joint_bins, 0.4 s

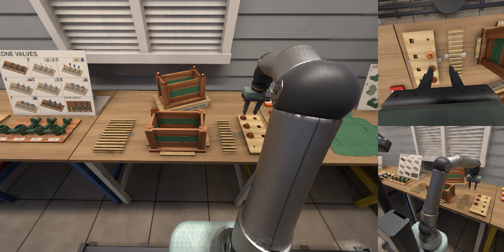R joints 10 20 -7 89 2 71 -17, 540 -137 1021, 0 0 -100, 0 100 0, 40. Torso joints 432. Base. Camera 13 150 1447, 71 1 -71, 1 -100 0

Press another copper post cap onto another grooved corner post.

128 128 128 128 128 128 128 92 128 128 83 128
